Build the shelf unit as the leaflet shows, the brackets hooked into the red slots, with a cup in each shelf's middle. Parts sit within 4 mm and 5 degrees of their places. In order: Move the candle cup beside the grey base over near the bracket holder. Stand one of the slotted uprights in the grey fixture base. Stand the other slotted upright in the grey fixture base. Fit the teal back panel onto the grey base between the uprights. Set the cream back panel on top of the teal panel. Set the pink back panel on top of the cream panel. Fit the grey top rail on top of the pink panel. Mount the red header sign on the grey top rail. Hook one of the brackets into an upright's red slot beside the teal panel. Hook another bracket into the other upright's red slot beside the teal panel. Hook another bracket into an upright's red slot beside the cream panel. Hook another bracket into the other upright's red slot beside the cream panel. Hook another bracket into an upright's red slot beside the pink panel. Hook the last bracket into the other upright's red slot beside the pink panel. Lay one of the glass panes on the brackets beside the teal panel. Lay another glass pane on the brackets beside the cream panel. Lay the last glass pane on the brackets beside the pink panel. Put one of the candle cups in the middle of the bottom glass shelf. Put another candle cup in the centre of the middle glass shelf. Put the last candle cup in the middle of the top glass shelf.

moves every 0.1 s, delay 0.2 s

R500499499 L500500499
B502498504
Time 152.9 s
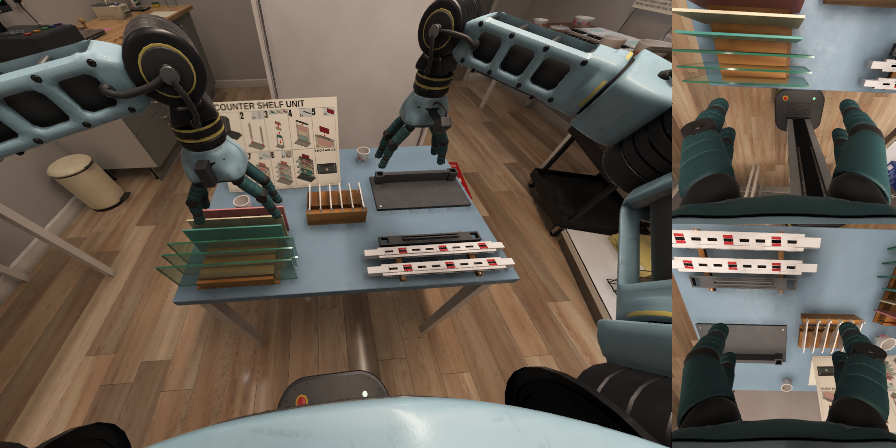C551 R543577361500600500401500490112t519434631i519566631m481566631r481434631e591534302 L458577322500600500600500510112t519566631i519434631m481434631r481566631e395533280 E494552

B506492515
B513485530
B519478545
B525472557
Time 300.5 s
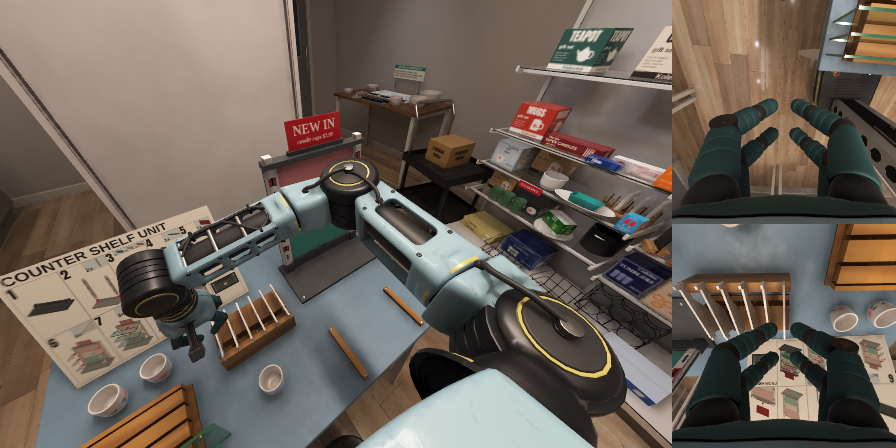C540 R432618310485597520420500441012t519486631i519514631m481514631r481486631e508551333 L381602183500600500577500564012t519515631i519486631m481486631r481514631e436560132 E460540

hold
R498509504
R495519509
R491533515
R488541519
R488541518
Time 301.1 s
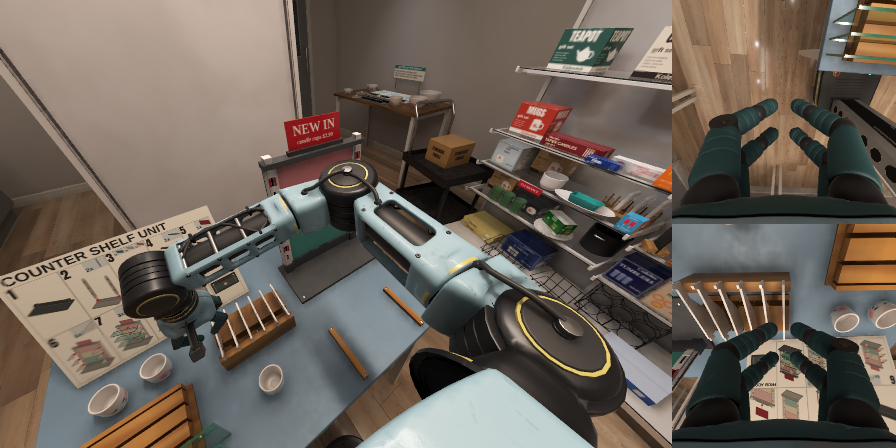C540 R431620311485597520420500440012t519486631i519514631m481514631r481486631e508553333 L381602183500600500577500564012t519515631i519486631m481486631r481514631e436560133 E460540

R490535515
R494521510501500501500
R498510505
hold
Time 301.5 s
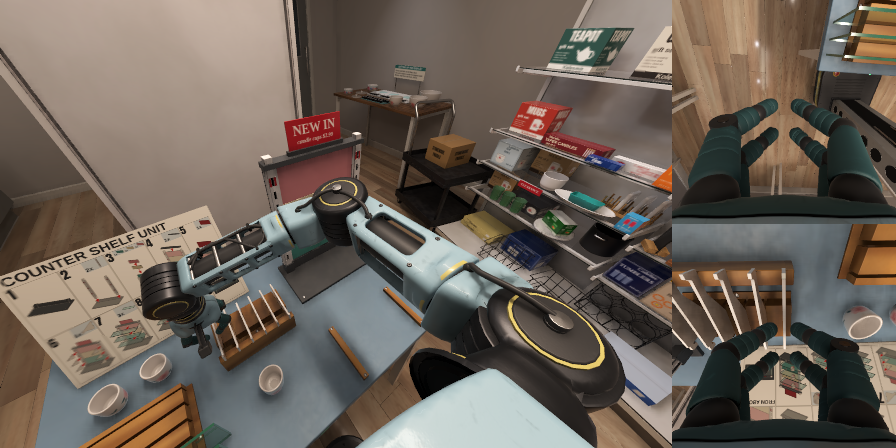C540 R427633317485597520420500441012t519486631i519514631m481514631r481486631e505560331 L381602183500600500577500564012t519515631i519486631m481486631r481514631e437560132 E460540

hold
hold
R500506500
R500512500
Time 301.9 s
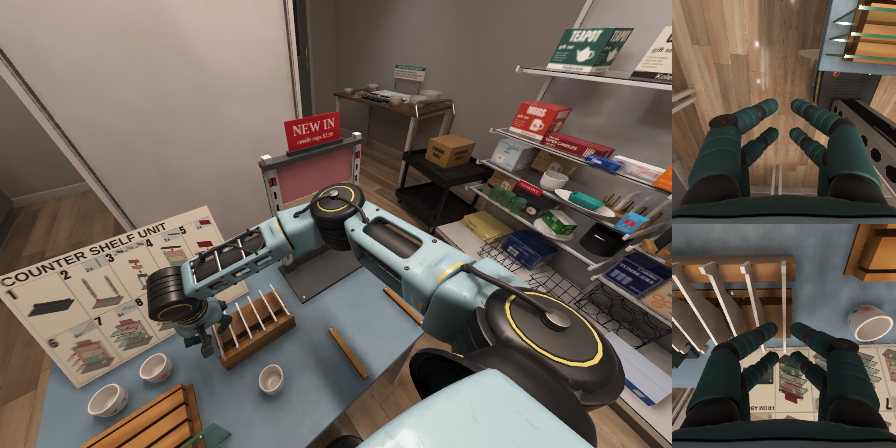C540 R426636318485597521420500441012t519486631i519514631m481514631r481486631e505562331 L381602183500600500577500564012t519515631i519486631m481486631r481514631e436560132 E460540

R500520500
R501524500e497509496
R501524500
R502520499
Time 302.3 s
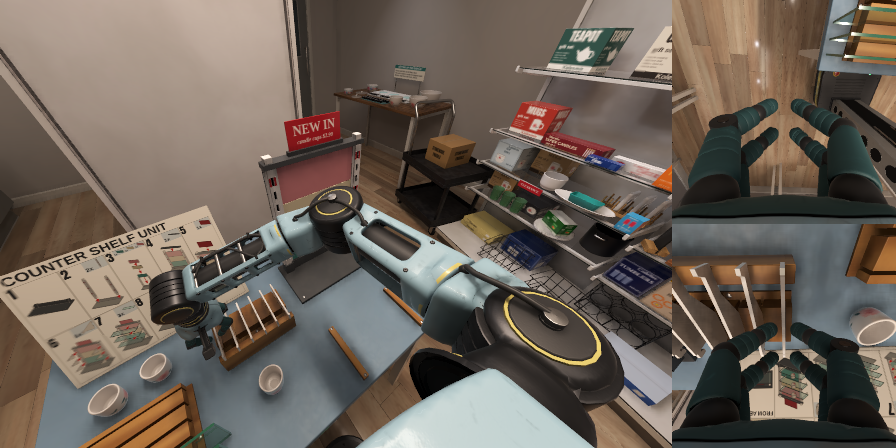C540 R426639318485597521420500441012t519486631i519514631m481514631r481486631e504563330 L381602183500600500577500564012t519515631i519486631m481486631r481514631e436560132 E460540

R501513499
hold
hold
Rt500505500i500494499m500495500r500504500
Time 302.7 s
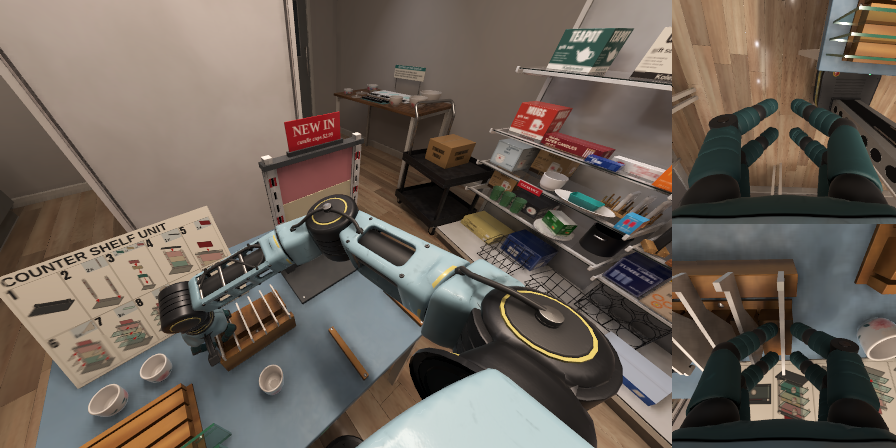C540 R426646318485597521420500441011t519487631i519514631m481514631r481486631e503567329 L381602183500600500577500564012t519515631i519486631m481486631r481514631e437560132 E460540

hold
Rt500505500i500494500m500495500r500504500
Ri500495500m500495500r500504500
R501498500t500499500i500501500m500495500r500504500
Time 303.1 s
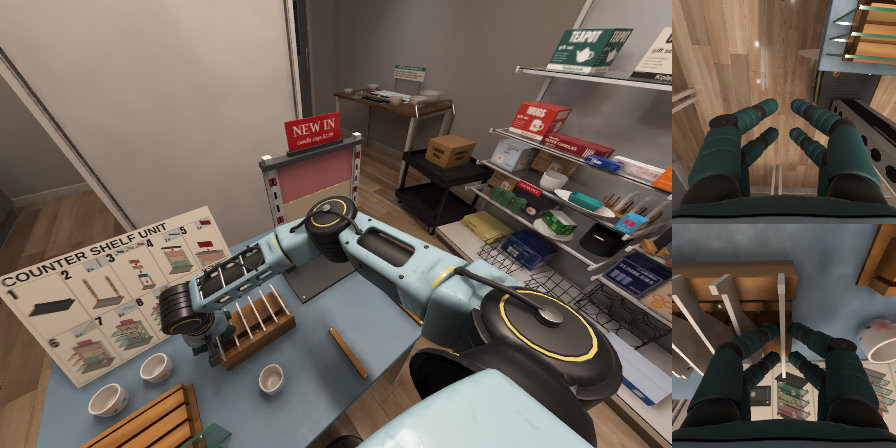C540 R426647318485597521420500441004t519490631i519511631m481512631r481488631e503567328 L381602183500600500577500564012t519515631i519486631m481486631r481514631e436560133 E460540

R501493500i500501500m500495500r500504501
R501485500t500506498i500492497m500493497r500506498
R501471500t500515493i500479490m500481489r500518490
R502458500t500522488i500469481m500470479r500529480
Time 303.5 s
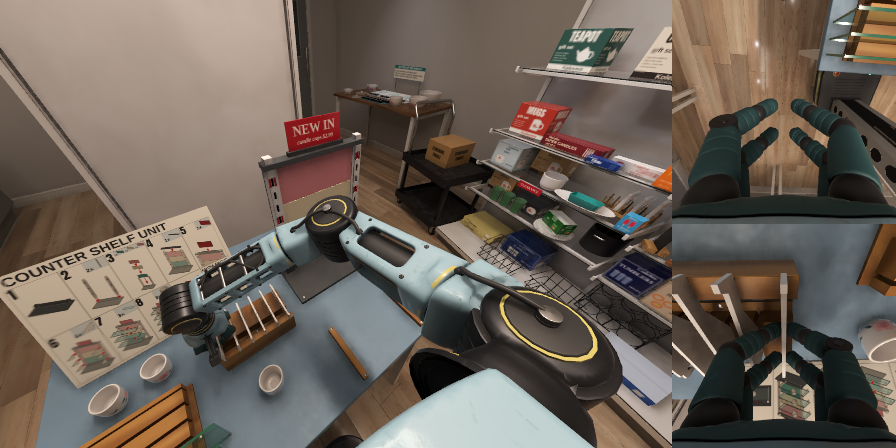C540 R426646318485597521420500441003t519490631i519510631m481508632r481491632e503567329 L381602183500600500577500564012t519515631i519486631m481486631r481514631e437560132 E460540

R505447503t500522487i500468478m500468477r500532478
R511442508499500501500i500468478m500469478r500531478e517470513 Le499501500
R523447518499499502500r500530479e531470519
R537456528498499503500
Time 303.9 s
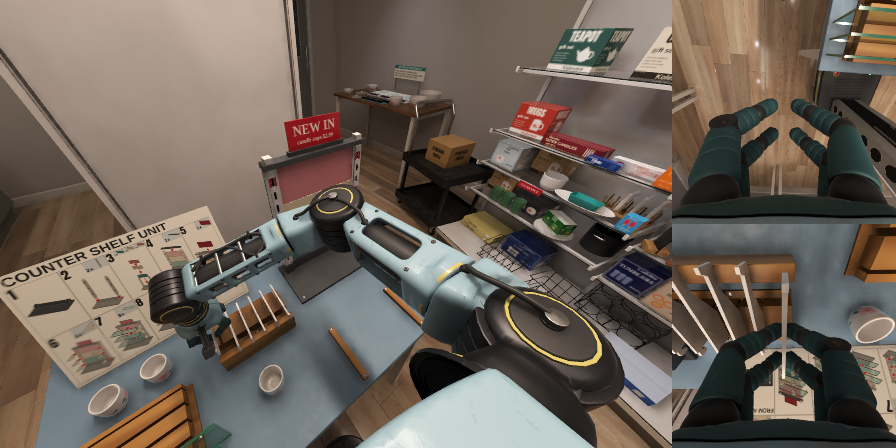C540 R426635318484597521420500441000t519493630i519507631m481506631r481493631e505561331 L381602183500600500577500564012t519515631i519486631m481486631r481514631e437560132 E460540

R548471536
R555482540498500502500
R557492541498500501500
R558498542498500501500
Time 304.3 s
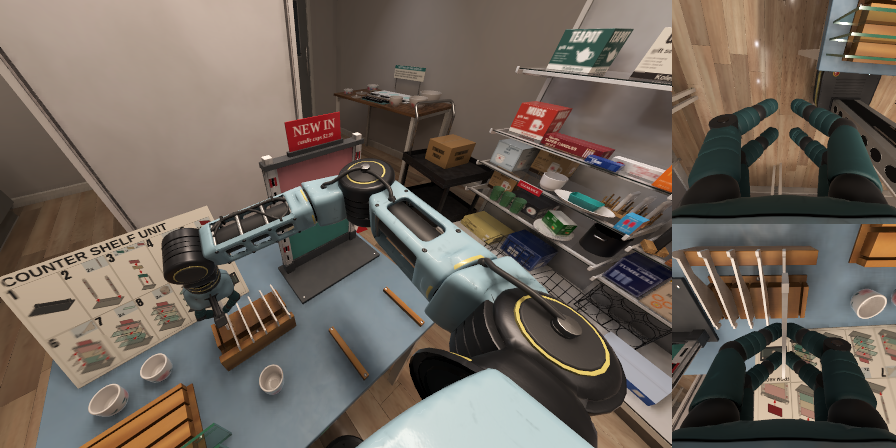C540 R436620326481596519420497440000t519493630i519507631m481506631r481493631e519553338 L381602183500600500577500564012t519515631i519486631m481486631r481514631e437560132 E460540

R559502542e566501507
R559505543e564501502
R559507543500500500500e561501497
R558508543500500500500
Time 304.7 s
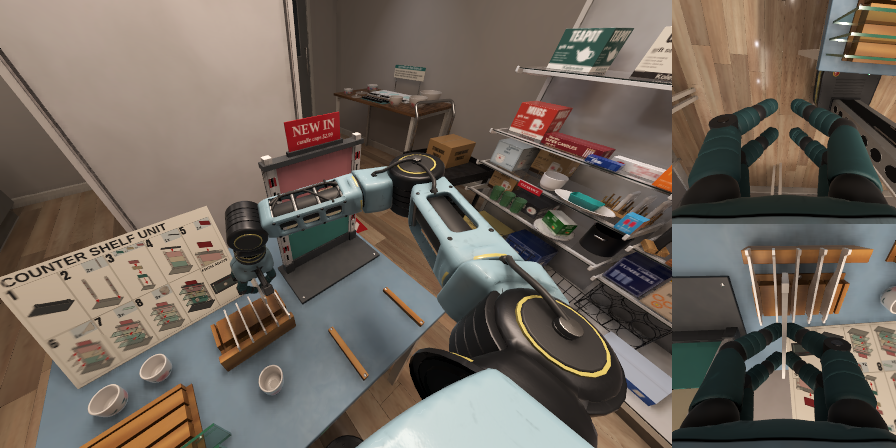C540 R454618339480596517420494440000t519493630i519507631m481506631r481493631e540553343 L380602183500600500577500564012t519515631i519486631m481486631r481514631e436560132 E460540

R557509543
R557509542
R556510543
R556510543501500499500
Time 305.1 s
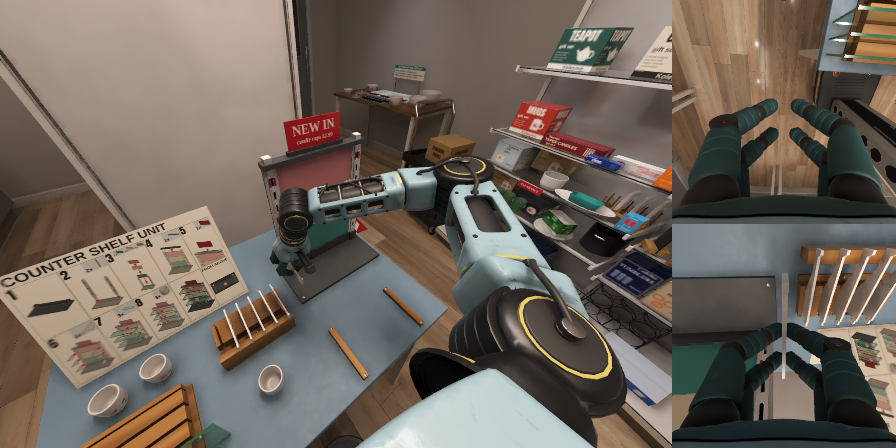C540 R473620353479596517421493439000t519493630i519507631m481506631r481493631e560554341 L380602183500600500577500564012t519515631i519486631m481486631r481514631e436560132 E460540

R555511544501500498500
R555511544
R554511545501501498500
R553511545502501498500
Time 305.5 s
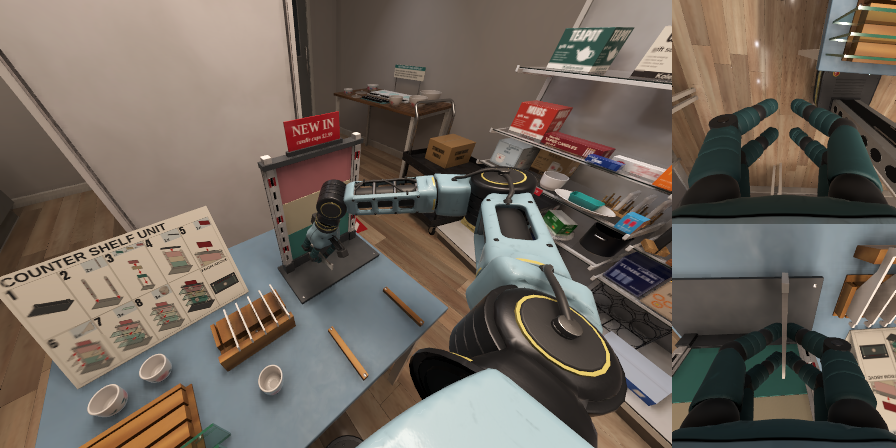C540 R491624368479596517421494439000t519493630i519507631m481506631r481493631e574557336 L380602183500600500577500564012t519515631i519486631m481486631r481514631e436560132 E460540

R552510547502501498500
R551510548502501498500e509499496
R549509550502501498500
R546508549502501498500
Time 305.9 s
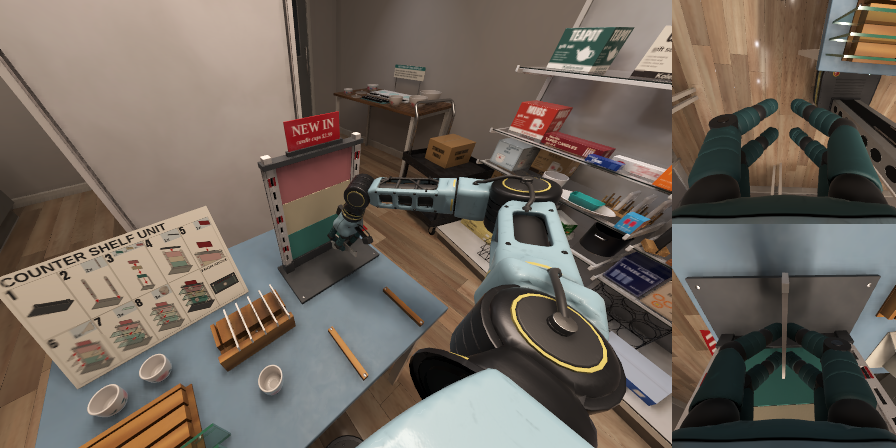C540 R508628383481597518420496440000t519493630i519507631m481506631r481493631e581558332 L380602183500600500577500564012t519515631i519486631m481486631r481514631e436560132 E460540

R540507544i500468477m500470479
R531505536502500498500
R519502523
hold
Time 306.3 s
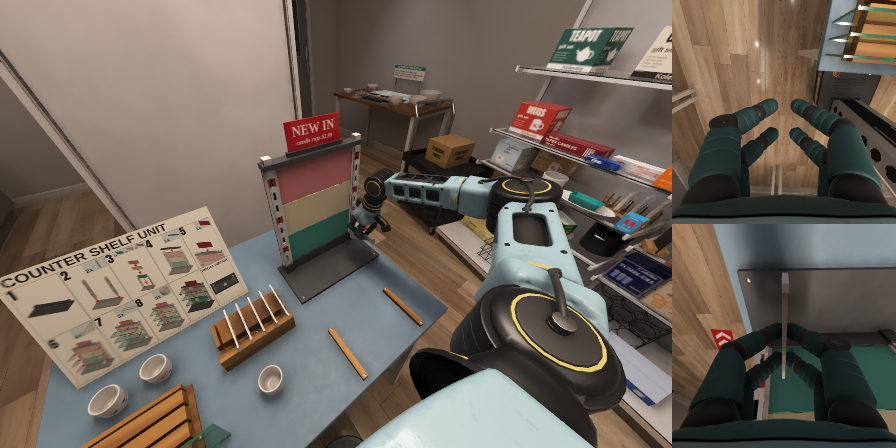C540 R524631399483597519420498440000t519493630i519507631m481506631r481493631e581558332 L380602183500600500577500564012t519515631i519486631m481486631r481514631e436560132 E460540

hold
hold
hold
hold
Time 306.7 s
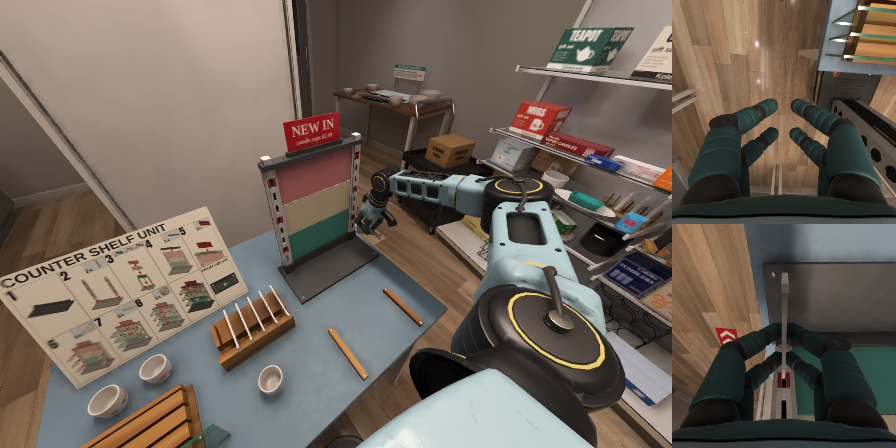C540 R529632405484597520420500440000t519493630i519507630m481506631r481493631e579559333 L380602183500600500577500564012t519515631i519486631m481486631r481514631e436560132 E460540

hold
R500499499
R499499499
hold
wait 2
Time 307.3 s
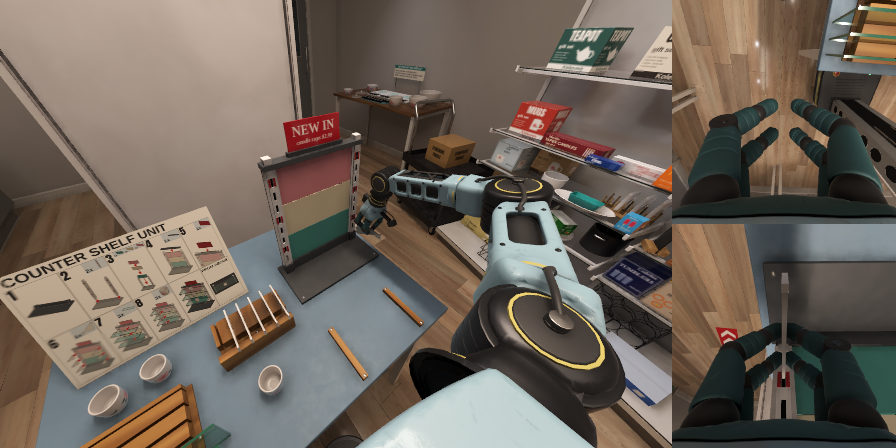C540 R529632405485597521420500440000t519493630i519507630m481506631r481493631e579559333 L380602183500600500577500564012t519515631i519486631m481486631r481514631e436560132 E460540

R499499503498499498500
R497499507495498497500
R495499509
R494499508497499498500
R494499507
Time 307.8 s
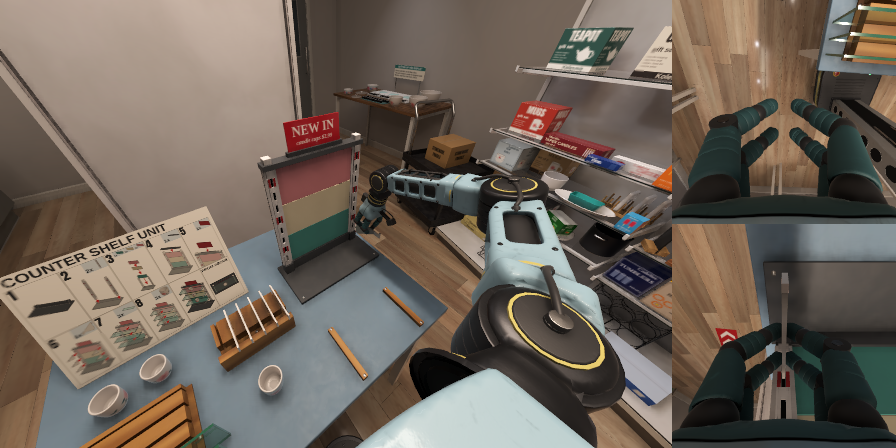C540 R528632406486597519421500439000t519493630i519507630m481506631r481493631e577559334 L380602183500600500577500564012t519515631i519486631m481486631r481514631e436560132 E460540

R495499506i500467476r500529480
R495499506
R496499506
R497500504
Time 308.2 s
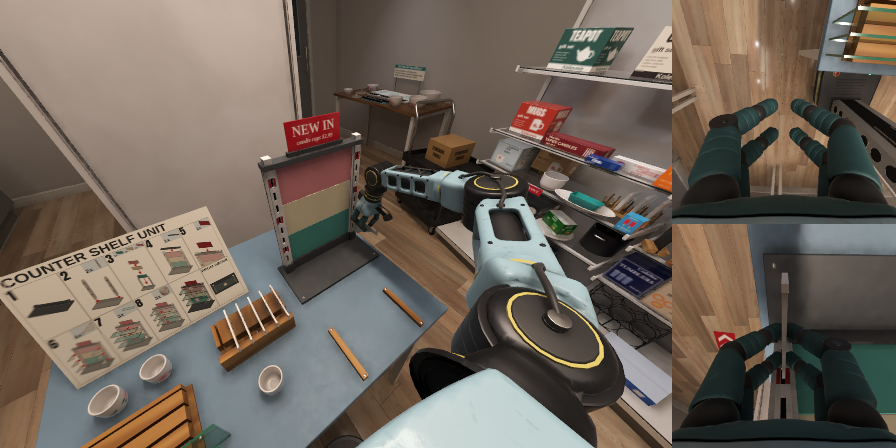C540 R526632409487598516421500439000t519493630i519507630m481506631r481493631e572559336 L380602183500600500577500564012t519515631i519486631m481486631r481514631e436560132 E460540

R498501502
R500503500
R501504499501500501500
R501506499
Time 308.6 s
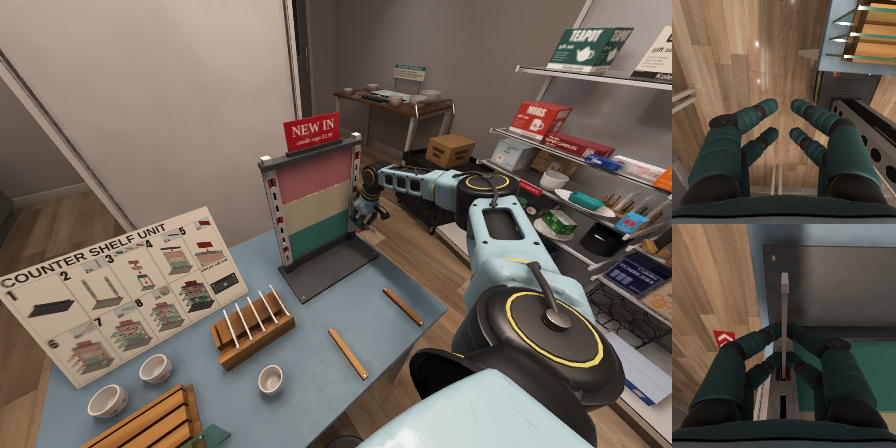C540 R525632411488598516421500439000t519493630i519507630m481506631r481493631e569560337 L380602183500600500577500564012t519515631i519486631m481486631r481514631e436560132 E460540

R501506499502500501500
hold
hold
R500501499
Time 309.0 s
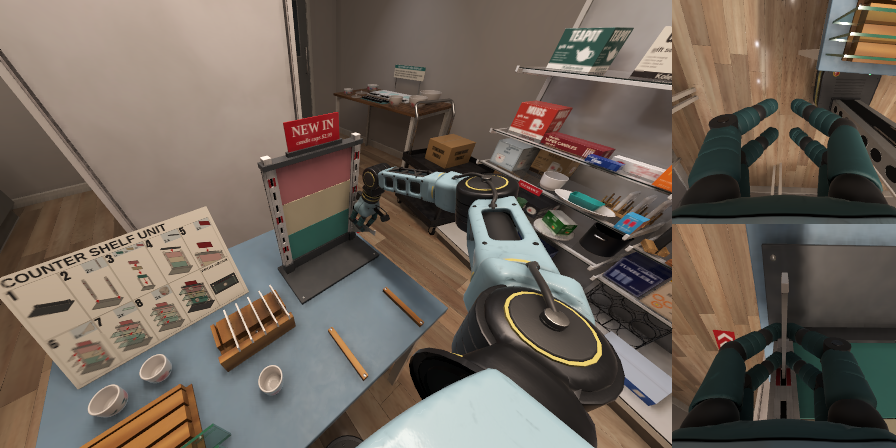C540 R525634411487598517421500438000t519493630i519507630m481506631r481493631e570560337 L380602183500600500577500564012t519515631i519486631m481486631r481514631e436560132 E460540

hold
hold
Rt500511495i500482490m500484492r500516492
R500501500499500500500t500501500i500501500m500501500r500501500
